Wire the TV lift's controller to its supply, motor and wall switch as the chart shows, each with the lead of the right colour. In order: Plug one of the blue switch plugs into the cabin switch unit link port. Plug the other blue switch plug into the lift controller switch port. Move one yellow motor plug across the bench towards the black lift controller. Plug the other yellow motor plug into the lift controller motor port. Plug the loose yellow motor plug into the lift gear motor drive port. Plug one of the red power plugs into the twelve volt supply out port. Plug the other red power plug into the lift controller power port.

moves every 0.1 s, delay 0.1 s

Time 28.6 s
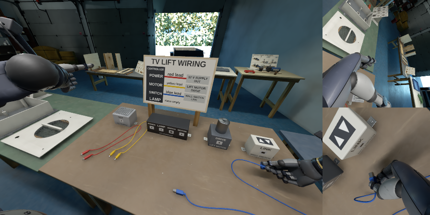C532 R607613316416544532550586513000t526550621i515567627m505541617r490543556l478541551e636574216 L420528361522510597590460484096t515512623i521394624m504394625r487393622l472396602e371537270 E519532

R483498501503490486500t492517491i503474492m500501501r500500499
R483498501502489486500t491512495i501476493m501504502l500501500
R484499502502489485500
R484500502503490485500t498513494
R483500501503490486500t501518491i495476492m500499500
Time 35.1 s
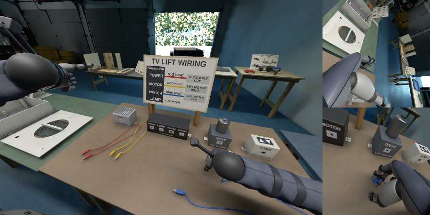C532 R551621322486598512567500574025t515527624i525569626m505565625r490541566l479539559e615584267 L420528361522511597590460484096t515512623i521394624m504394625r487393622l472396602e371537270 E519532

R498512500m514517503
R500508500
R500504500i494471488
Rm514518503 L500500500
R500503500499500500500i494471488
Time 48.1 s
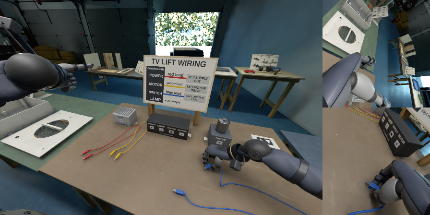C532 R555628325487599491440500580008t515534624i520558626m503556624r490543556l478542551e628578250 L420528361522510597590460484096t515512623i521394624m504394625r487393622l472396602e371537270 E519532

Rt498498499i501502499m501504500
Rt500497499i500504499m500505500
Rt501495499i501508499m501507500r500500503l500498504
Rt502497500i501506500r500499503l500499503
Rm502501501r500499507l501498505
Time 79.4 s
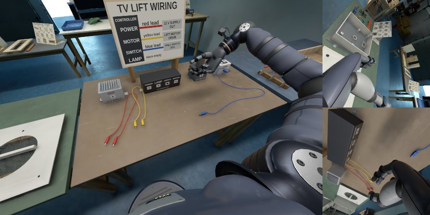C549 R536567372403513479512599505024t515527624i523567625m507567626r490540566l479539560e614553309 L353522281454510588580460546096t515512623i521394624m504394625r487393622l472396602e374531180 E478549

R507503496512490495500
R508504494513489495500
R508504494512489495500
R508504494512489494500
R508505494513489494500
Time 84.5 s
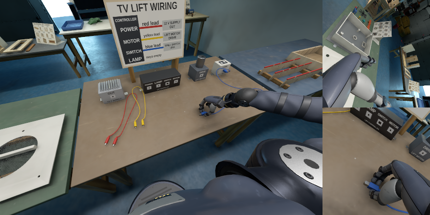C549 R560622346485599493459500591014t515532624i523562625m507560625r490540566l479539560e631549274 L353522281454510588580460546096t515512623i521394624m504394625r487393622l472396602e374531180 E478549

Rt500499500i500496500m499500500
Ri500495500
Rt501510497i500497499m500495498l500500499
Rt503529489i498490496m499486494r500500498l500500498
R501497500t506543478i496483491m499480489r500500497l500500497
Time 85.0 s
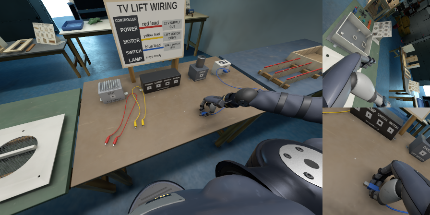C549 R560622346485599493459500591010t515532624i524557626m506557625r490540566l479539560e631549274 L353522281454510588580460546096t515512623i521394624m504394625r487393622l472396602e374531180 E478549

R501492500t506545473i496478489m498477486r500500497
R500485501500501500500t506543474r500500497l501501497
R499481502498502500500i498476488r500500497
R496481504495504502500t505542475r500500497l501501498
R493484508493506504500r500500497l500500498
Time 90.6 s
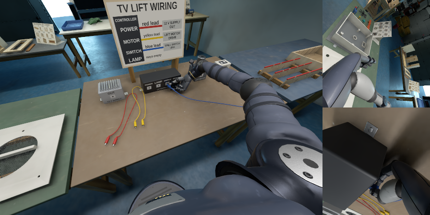C549 R515615396403510480510599505006t515536624i523557625m507557625r490543556l478542551e587569330 L353522281454510588580460546096t515512623i521394624m504394625r487393622l472396602e374531180 E478549

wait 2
R499499502
hold
R499499503
R498499504
R497499506
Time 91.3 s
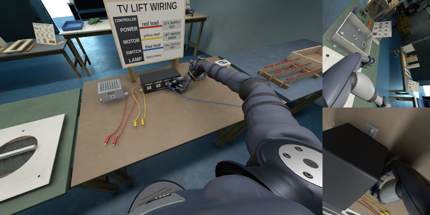C549 R514615397403511479510599505006t514536624i523557625m507557625r490543556l478542551e586569330 L353522281454510588580460546096t515512623i521394624m504394625r487393622l472396602e374531180 E478549

R496498509
R495498510
R494498511t508543474i496478489
R495498511
R494498512
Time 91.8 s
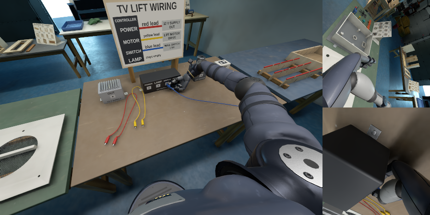C549 R514615399403511479510599504006t513536624i524557625m507557626r490543556l478542551e582569332 L353521281454510588580460546096t515512623i521394624m504394625r487393622l472396602e374531181 E478549

R493498513
R492498513
R491498511e494496503
R492498511 L497502504
R493497511
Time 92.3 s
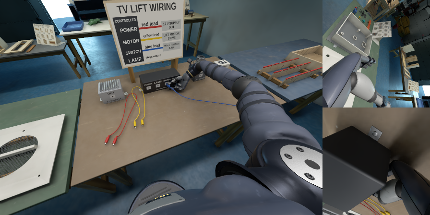C549 R513615400403511478511599504006t511537623i525557625m506558626r490543556l478542551e579569334 L353521281454510588580460546096t515512623i521394624m504394625r487393622l472396602e373531181 E478549

R495498507
R497498503
R498499500
R499499498 L499501503
hold
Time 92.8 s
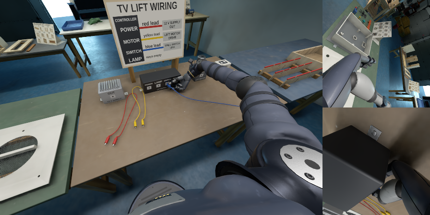C549 R514615398403511479510599505006t513536624i525557625m507558626r490543556l478542551e583568331 L353521281454510588580460546096t515512623i521394624m504394625r487393622l472396602e374532180 E478549

R498499500
R499499500 L500500500
hold
hold
R500499500t505534483i495484493m498482490
Rt501512496i498494498m499493497
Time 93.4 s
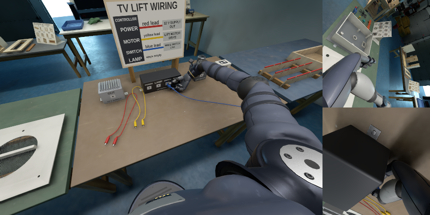C549 R514615398403511480510599505006t514536624i525557625m507558626r490543556l478542551e585568331 L353521281454510588579460546096t515512623i521394624m504394625r487393622l472396602e374531180 E478549

R500498500500500500500t500499500i501500500m501501500 L500500499
R500498500t500498500i501501500m501502500
Rt500497500i501502500m501503500
Rt500496499i500503499m500503499
R500499499499500500500t501496500i499504499m500504499r500498504l500498504
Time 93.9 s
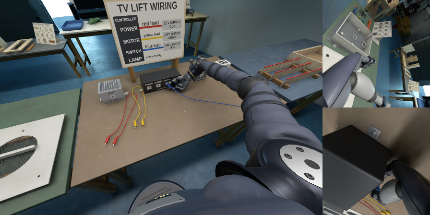C549 R514614398403510480510599505012t513534624i526561626m507561626r490543556l478542551e584568331 L354521281454510588580460546096t515512623i521394624m504394625r487393622l472396602e374531180 E478549

R500499498r500499503l500499503
R500501497498500499500t501499501i498502500r500498506l501498506
R500502497i499500501r500499504l500500503
R500502498499500500500i499498501r500500504l500500503
Ri500498500m499501500r500500502l500500502
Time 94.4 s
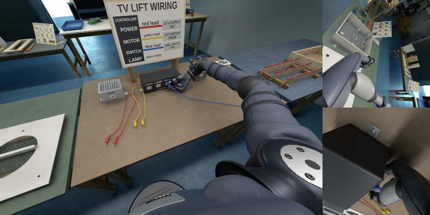C549 R514613397403511480511599503019t514530624i524565625m507564625r490541562l478540556e585567331 L354522281454510588580460546096t515512623i521394624m504394625r487393622l472396602e374531180 E478549

Rt501504500i500495499m499497500r500499503l501499503
Rt501505500i500493499m499500500
Rt500505500i500494500m500501500
Rt500504500i500501500r500500501
Rt500505500
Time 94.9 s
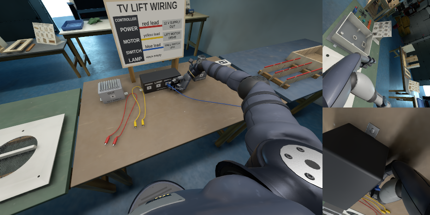C549 R514614397403511480511599503011t515534624i524561626m506561625r490540566l479539560e585567331 L354522281454510588580460546096t515512623i521394624m504394625r487393622l472396602e374531180 E478549

Rt501508497i498492498m500496499
Rt503525489i497482494m499487494r500500497l500500498
Rt505538477i495475489m499479489
Rt506542474i495475488m499480489r500500497l501500497
Rr500500497
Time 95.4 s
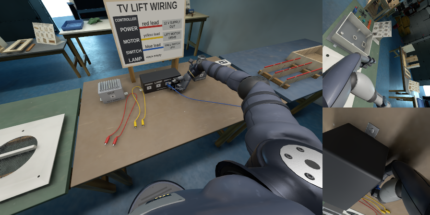C549 R514614397403511480511599502007t515537624i526559626m504559624r490540564l479539558e585568331 L354522281454511588580460546096t515512623i521394624m504394625r487393622l472396602e374531180 E478549

Rt506542474i491476489r500500497l501501498
Rm503481490r500500497l500500498
Rt506542474i493474488m503480489r500500497l500500498
hold
Rr500501497l500501498
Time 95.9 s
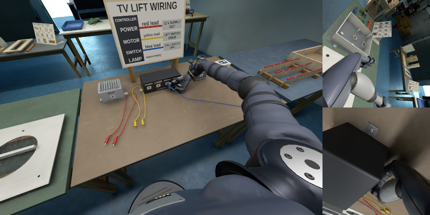C549 R514614397403511479510599502005t517539623i526560626m503559624r490540560l479540555e585568331 L354521281454510588580460546096t515512623i521394624m504394625r487393622l472396602e374531180 E478549

hold
R500499500i494472487l500501498
hold
R498499503t505539476i494474488m502481490r499501499l500501499
R497499506t503533482i494477490m502484492l500501499
R496498509t504537479i493476489m502482490r500502499
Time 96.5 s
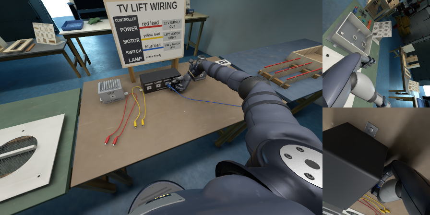C549 R514614397403511479511599502005t517539623i526560626m503559624r490541557l478541552e585568331 L354521281454510588580460546096t515512623i521394624m504394625r487393622l472396602e374531180 E478549

R495497511t505541475i491474488m501479489
R495497512t506543473m503479488
R495497512
R494497514i493473487m503477487
R492497516i494472487 L498502504
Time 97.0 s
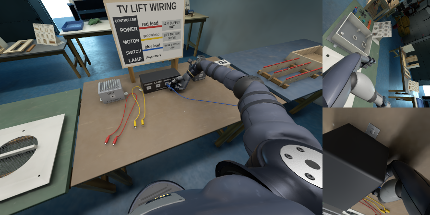C549 R513614399403511478511599501006t513539623i525559626m502561625r490543556l478542551e580568334 L354521281454510588580460546096t515512623i521394624m504394625r487393622l472396602e374531181 E478549

R492498513
hold
hold
R495498510
R496498506 L497502504
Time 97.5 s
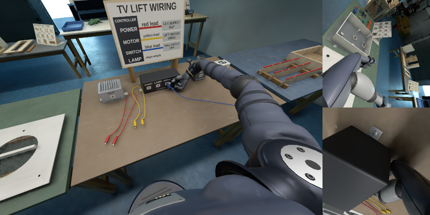C549 R513614400403512478512599501005t508540623i523559626m505561626r490543556l478542551e578568334 L353521281454510588580460546096t515512623i521394624m504394625r487393622l472396602e374531181 E478549

R499498502 L498502504
R499498499 L499501504
R499499497
R499499498
hold
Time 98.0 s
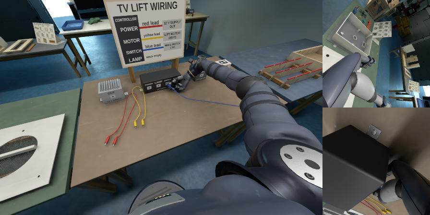C549 R514614398403511480511599502006t511539623i524559627m506561626r490543556l478542551e583568331 L354521281454510588580460546096t515512623i521394624m504394625r487393622l472396602e374531180 E478549

R499499499t510542474
L500500500
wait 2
Rt507534483i496478491m499481491
R500499500500500500500t502512496i499492498m500493498
Rt500499500i500501500m501501500
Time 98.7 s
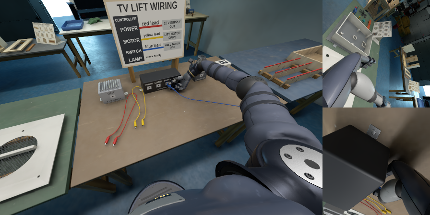C549 R514614398403511480511599502006t511539623i524560627m505561626r490543556l478542551e584568331 L354522281454511588579460546096t515512623i521394624m504394625r487393622l472396602e374531180 E478549

R500498500t500498500i499502500m501502500
Rt500498499i499503499m500503499 L499500499
Rt500497499i499503499m500504499
R500500499500501500500t502494500i500503499m500505499r500498504l500498504
R500500498t503495501l500499503
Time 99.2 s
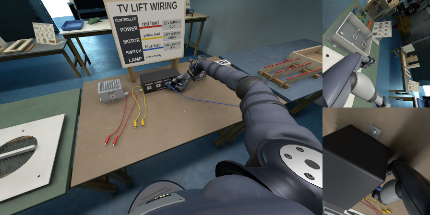C549 R514613398403511480511599502013t511536623i523564626m506564625r490543556l478542551e583568331 L353522281454510588580460546096t515512623i521394624m504394625r487393622l472396602e374531180 E478549

R501502498i500499499m500504500r500498507l501498505
R501503498500501501500t502502501i500493499m500497500r500499507l501499506
R501504498t502504501i500496500
Ri500500499m500496501
R500502499t501504500i500502500
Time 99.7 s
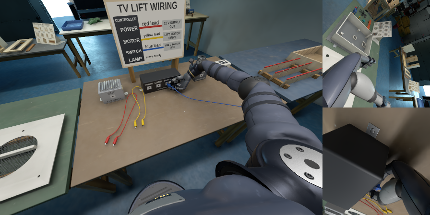C549 R514613398402510482510599502015t514533624i524563626m506563625r490540565l479539559e585568330 L353522281454510588580460546096t515512623i521394624m504394625r487393622l472396602e374531180 E478549

Rt500505500m500502500 L500500500
R500501500500500500500t500501499m500499499
R500501500t501517493i499491497m499491496r500500499l500500499
Rt504532484i497482494m499482492r500500497l500500497
Rt506542474i496478491m499477488
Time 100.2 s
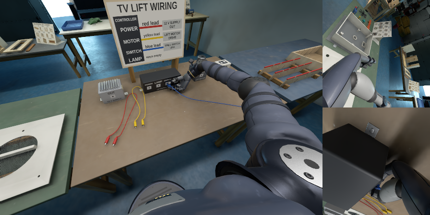C549 R514614397402511481510599502009t515537624i524562625m506561625r490540566l479539559e585568331 L353522281454510588579460546096t515512623i521394624m504394625r487393622l472396602e374531180 E478549

Ri497481491m499477487r500500497l501500497
Rt507542474r500500497
Rl501501498
Rr500500497l500500498
hold
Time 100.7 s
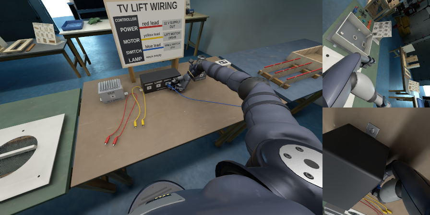C549 R514614397402510482510599502006t514538623i523560624m505560625r491540561l479540555e585568330 L353522281454510588580460546096t515512623i521394624m504394625r487393622l472396602e374531180 E478549

R500500501r500501497l500500498
hold
R499499502
R499499503r499501499l500501499
R498498504
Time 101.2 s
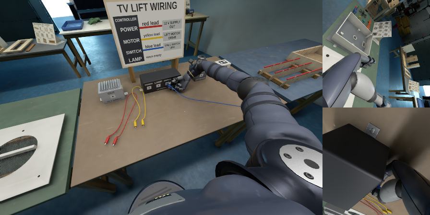C549 R514614398402510481510599502006t514538623i523560624m505560625r491541557l479540552e585568331 L353521281454510588580460546096t515512623i521394624m504394625r487393622l472396602e374531180 E478549

R498498505
R498498505i497481492m500477487r500501499l500501499
R497498506
R497498507
R497499507
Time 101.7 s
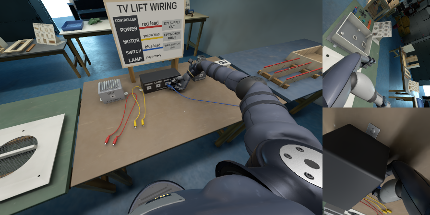C549 R513614398402511481511599502006t514539623i522560624m506560625r490542556l478542551e583568332 L353521281454510588580460546096t515512623i521394624m504394625r487393622l472396602e374531180 E478549

R496498508
R496498509
R496497509
R496496509
R496495509
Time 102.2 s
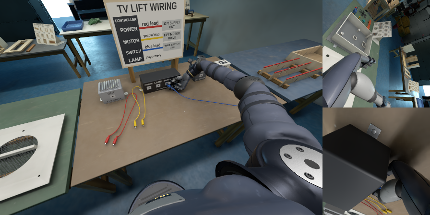C549 R513614399403511480511599501006t513539623i522560624m506560625r490542556l478542551e582569333 L353521281454510588580460546096t515512623i521394624m504394625r487393622l472396602e374531181 E478549

R497496509
hold
R496497508
hold
hold
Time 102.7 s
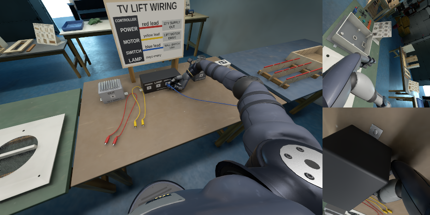C549 R512614400403511480511599501006t513539623i522560624m507560625r490542556l478542551e581569333 L353521281454510588580460546096t515512623i521394624m504394625r487393622l472396602e374531181 E478549

R496497510
R496497511
hold
hold
R497498507e500496501
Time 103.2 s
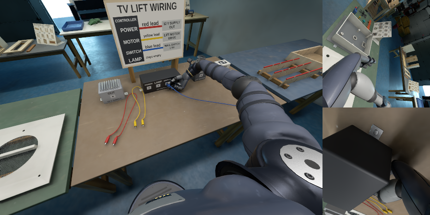C549 R512614400403511480511599501006t512539623i522560624m507560625r490542556l478542551e580569334 L353521281454510588580460546096t515512623i521394624m504394625r487393622l472396602e374531181 E478549

R499498504e505495499
R501499501
R502500499
R502501499i498480491m498478487r500501500
R501501499
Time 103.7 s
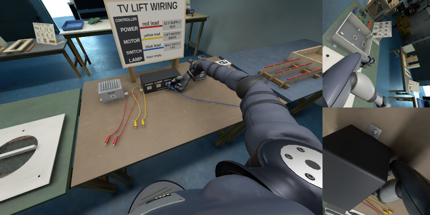C549 R513614398402510482510599502006t514539623i523560624m507560625r490542556l478542551e584568331 L353522281454510588579460546096t515512623i521394624m504394625r487393622l472396602e374531180 E478549

R502500499
L501500501
hold
hold
Rt504533482i496485494m499483491
R501500500t501512496i498495499m500494498 L500499499
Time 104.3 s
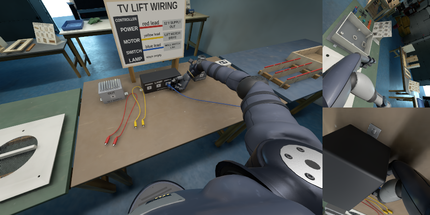C549 R513614398402510482510599502006t515538623i525560624m507560625r490543556l478542551e584568331 L354522281454511588579460546096t515512623i521394624m504394625r487393622l472396602e375531180 E478549

Rt500499500i500501500m499501500
Rt500498500i501502500m498502500
Rt500497499i501503499m499503499
Ri501503500m500504500
Rt500498500m500504500
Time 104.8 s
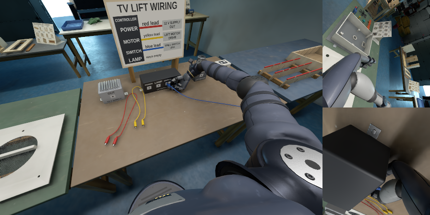C549 R513614398402510481510599502012t515535624i525562625m507562625r490543556l478542551e584568331 L353522281454510588579460546096t515512623i521394624m504394625r487393622l472396602e374531180 E478549

hold
Ri500502500m500504500
R501501500
hold
R501501500m499504500
R503500500
R509498500
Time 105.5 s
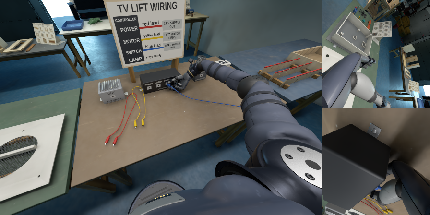C549 R513613398402511482510599502017t515533624i525565624m506564625r490543556l478542551e584567331 L353522281454510588579460546096t515512623i521394624m504394625r487393622l472396602e374531180 E478549

R515496499
R521491495i500499500
R524485490t500497500i500498500m500498500r500499502l500499501
R524480486i499497500m501497500r500500504l501497503
R521479483r500499504l501498505
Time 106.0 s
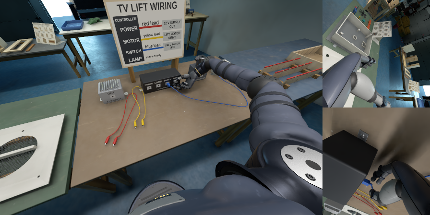C549 R523608395402511482510599502018t515532624i525564625m506566625r490542557l478541552e591565328 L353522281454510588580460546096t515512623i521394624m504394625r487393622l472396602e374531180 E478549

R515484486t500499501i499500501m500498500r500497504l500499503
R509490492r500498504l500500502
R504495497r500498503l500500502
Rr500500502
Rr500500502l500500502
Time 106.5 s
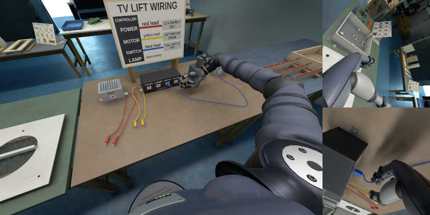C549 R529602390402511482510599502019t515530625i524564626m506564625r490540564l478539557e601562322 L353522281454510588580460546096t515512623i521394624m504394625r487393622l472396602e374531180 E478549

hold
R500499500r500500502l501500502
R500495500e500492500 L500495500e500495500
R500487500e500484500 L500487500e500486500
R500480500e501479500 L500479500e500479500
R500476499e501479499 L501475499e501476500
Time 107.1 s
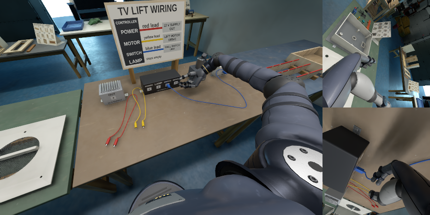C549 R529602390402510481510599502019t515530625i524564626m506564625r490540566l479539559e601562322 L353521281454510588579460546096t515512623i521394624m504394625r487393622l472396602e374532180 E478549

R500475500e501478499 L501475500e502475499
R500479500e500480500 L500479500e501479500
R500484500e500482500 L500485500e499485500
R500491500e500486500 L500491500e497491500
hold
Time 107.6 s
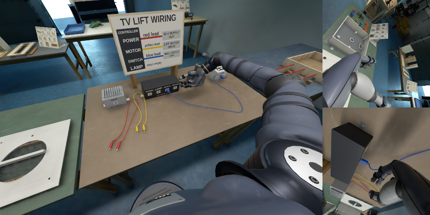C549 R529601390402510482510599502019t515530625i524564626m506564625r490540566l479539559e601561322 L353521281454510588580460546096t515512623i521394624m504394625r487393622l472396602e375531180 E478549

hold
hold
hold
hold
Rt500498500i499503500m500499500
Rt500489502i498514503m499492494
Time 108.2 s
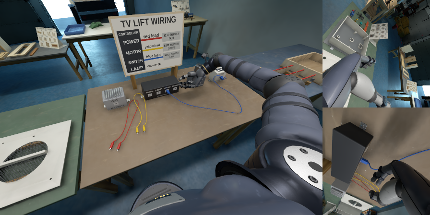C549 R529602390402510482510599502019t515530625i524564626m506564625r490540566l479539559e601561322 L354522281454510588580460546096t515512623i521394624m504394625r487393622l472396602e374531180 E478549

R500500500t500474502i497528502m499480474
Rt500465499i494534498m500483461
Rt501470496i495526495m501493463
Ri495513496m501499478
Rm500499490
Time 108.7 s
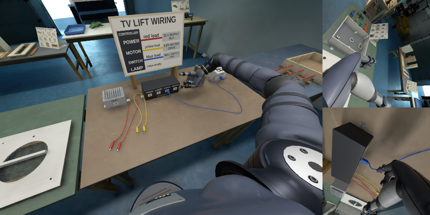C549 R529602390402510481510599502066t515492624i518602625m506544581r490540566l479539559e601561322 L353522281454510588580460546096t515512623i521394624m504394625r487393622l472396602e374531180 E478549

Rm500499496
hold
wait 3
R499500499501499501500t499510502i499496501
R497500497503497501500t500516501i500488501
R494501495506493502500t500516496i500489500
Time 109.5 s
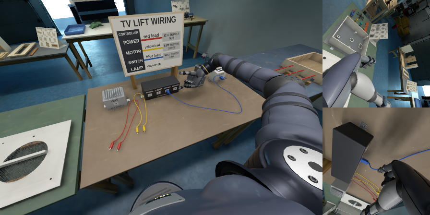C549 R529602390402510481510600503067t515490623i515602625m506543575r490540566l479539559e601561322 L353522281454510588580460546096t515512623i521394624m504394625r487393622l472396602e374531180 E478549

R491501494508490504500t500512491i500492497
R489501492510488505500t501512484i500491488
R488500491511488505500t501511487i501488483
R488501491511487505500t501512492i501490486
R488501491511487504500t501510497i501491493
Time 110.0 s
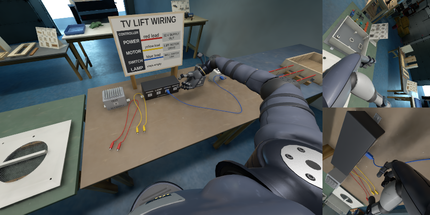C549 R524603385407508465501598520032t516515609i516580614m506543575r490540566l479539559e599563323 L353522281454511588579460546096t515512623i521394624m504394625r487393622l472396602e374531180 E478549

R488501491511487504500t500505499i501491499
R488501491511487505500i501495500
R488501492511487505500i501495500
R487501491511487505500
R487501491511487505500t501503500
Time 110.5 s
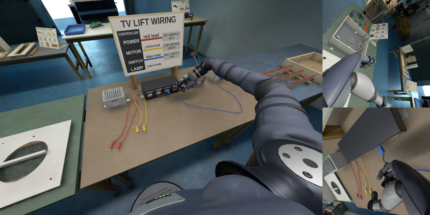C549 R518603380418510444484591538018t517523607i517569608m506543575r490540566l479539559e596566324 L353522281454510588580460546096t515512623i521394624m504394625r487393622l472396602e374531180 E478549

R488502491511487505500t501504500
R488502491511487505500t500503499i500496499m500500499r500501499
R488502491511487504500t500502500i500499500r500501500
R487502490511487504500t500503499i500496499r500500499
R487502490510487505500t500500501i499502500m500500501r499500500e492501504
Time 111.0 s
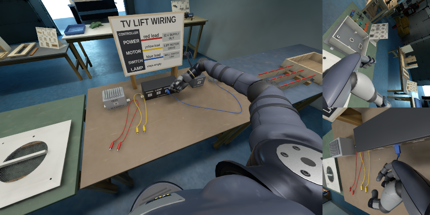C549 R512605374433517427465579550012t517527606i518565607m506543574r490540566l479539559e592569327 L353522281454510588580460546096t515512623i521394624m504394625r487393622l472396602e374531180 E478549

R487503490510487505500t500499500
R487503491511487505500
R487504490511487505500
R487503490511487505500
R488503490511488505500
